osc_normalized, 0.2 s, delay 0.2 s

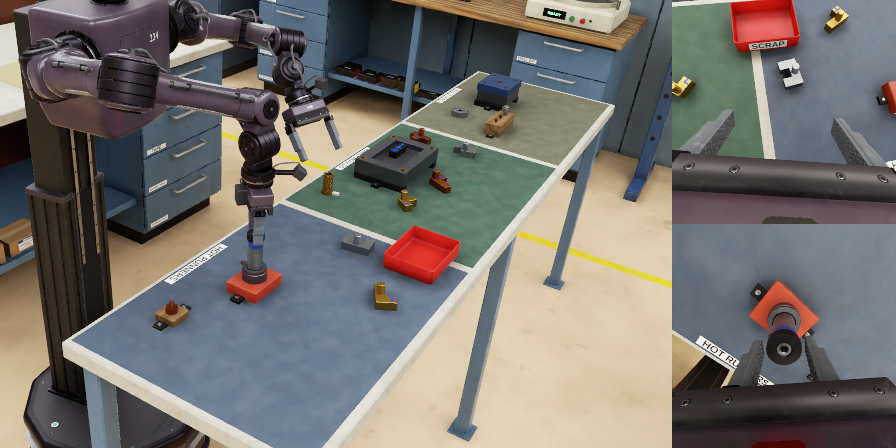R 471 -113 142, -1 0 -100, 59 -81 0, 46. L 478 234 200, 57 -24 -79, -40 -92 0, 110. Base. Camera 1049 -1357 964, -27 83 -50, 93 35 8

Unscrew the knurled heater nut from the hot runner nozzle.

[-0.003, 0.001, -0.003, 0.001, 0.002, -0.640, 0.16, 0.000, 0.000, 0.000, 0.000, 0.000, 0.000, -1.00, 0.000, 0.000, 0.000]
